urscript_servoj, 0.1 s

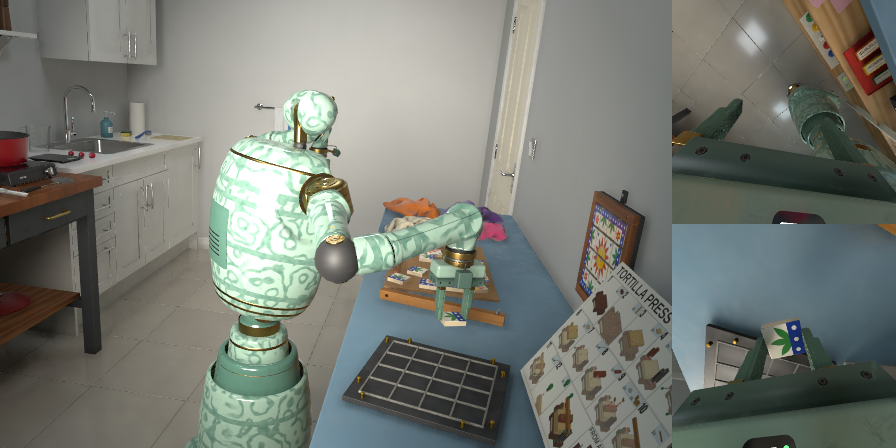R joints 121 119 -97 119 -140 130 -121, 256 -558 79, 0 0 -100, 96 -27 0, 49. L joints 120 86 -83 138 160 -134 105, 320 340 166, 0 0 -100, 0 -100 0, 110. Torso joints 249. Base. Camera -489 -1419 569, 44 86 -26, 90 -44 7
servoj([2.1079, 2.0747, -1.6872, 2.0718, -2.4440, 2.2627, -2.1133]) # right
rq_move(142) # right
servoj([2.0976, 1.4944, -1.4460, 2.4129, 2.7924, -2.3351, 1.8353]) # left
rq_move(0) # left
set_torso([0.249])
set_base([0.000, 0.000, 0.0000])

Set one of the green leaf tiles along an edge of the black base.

servoj([2.0346, 2.1210, -1.6212, 1.9351, -2.4463, 2.2368, -2.1648]) # right
rq_move(164) # right
servoj([2.0971, 1.4942, -1.4465, 2.4131, 2.7913, -2.3347, 1.8351]) # left
set_base([0.000, 0.000, 0.0004])
